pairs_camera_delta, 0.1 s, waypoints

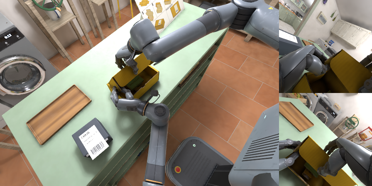R -49 -110 627, 16 52 84, -81 -42 41, 56, tips 18 8 123, 27 81 124, 6 81 124, -15 76 121. L -96 -18 630, -43 -66 62, 90 -35 25, 0, tips 19 -41 122, 24 -58 126, 6 -56 125, -13 -51 120. Base. Camera 646, -8 -48 -87

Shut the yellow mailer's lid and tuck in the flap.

R: position x=+0 y=+1 z=+3 rotation rx=-0.1 ry=-0.8 rz=-0.1 grip=-15 thumb thumb_x=+0 thumb_y=+6 thumb_z=+0 index index_x=+0 index_y=-3 index_z=+0 middle middle_x=+0 middle_y=+0 middle_z=+0 ring ring_x=+0 ring_y=+0 ring_z=+0 | L: position x=+2 y=-3 z=+4 rotation rx=-0.5 ry=+1.0 rz=+1.2 thumb thumb_x=+0 thumb_y=+1 thumb_z=+0 index index_x=+0 index_y=-1 index_z=+0 middle middle_x=+0 middle_y=-1 middle_z=+0 ring ring_x=+0 ring_y=-1 ring_z=+0 | base forward=+0 left=+0 turn_left=+0.0
